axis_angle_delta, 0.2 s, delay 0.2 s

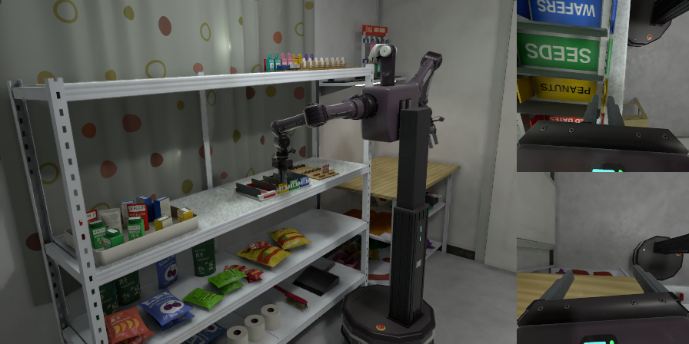R 72 -589 127, -29 -10 -95, -20 98 -4, 110. L 345 477 71, 1 0 -100, -100 1 -1, 16. Base. Camera -1055 1798 633, 74 -62 -26, -65 -76 -5

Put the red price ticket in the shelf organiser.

right position: 0.0 0.0 0.0; rotation: 0.98 -0.21 -0.01 0.1
left position: 3.7 -6.4 2.1; rotation: -0.62 -0.78 0.07 1.4
base: 0.0 0.0 0.0
